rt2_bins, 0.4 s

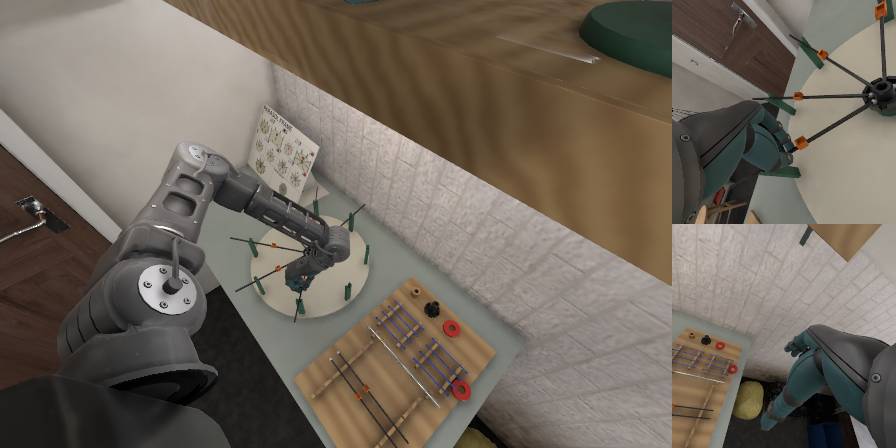R 361 -49 1301, 0 0 -100, 100 0 0, 96, tips 15 -12 123, 21 106 124, 4 106 125, -13 107 122. L 239 451 877, -11 -22 -97, 89 -46 0, 0, tips 15 -38 124, 24 -52 125, 7 -53 125, -10 -42 56. Base. Camera 190 70 1640, 25 58 -78, 92 -40 0

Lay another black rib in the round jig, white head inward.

0 128 128 128 128 128 128 0 128 128 128 128 128 128 128 128 128 128 128 128 128 128 127 128 128 128 255 128 130 129 128 128 128 128 128 128 128 128 128 128 128 128
